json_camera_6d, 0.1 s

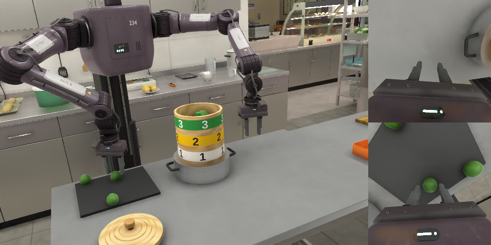R -265 186 1162, 8 94 33, -97 0 24, 48. L 290 40 1271, 8 94 32, -99 11 -8, 40. Base. Camera 584, -8 -94 -33
{"right": {"position": [-0.265, 0.186, 1.162], "rotation": [-0.221, 0.338, -0.915, -0.972, 0.004, 0.236], "gripper": 0.048}, "left": {"position": [0.290, 0.040, 1.271], "rotation": [0.111, 0.315, -0.943, -0.990, 0.115, -0.078], "gripper": 0.040}, "base": [0.000, 0.000, 0.000]}

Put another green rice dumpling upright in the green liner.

{"right": {"position": [-0.265, 0.198, 1.166], "rotation": [-0.221, 0.337, -0.915, -0.972, 0.005, 0.236], "gripper": 0.048}, "left": {"position": [0.290, 0.040, 1.271], "rotation": [0.111, 0.315, -0.943, -0.990, 0.114, -0.078], "gripper": 0.040}, "base": [0.000, 0.000, 0.000]}
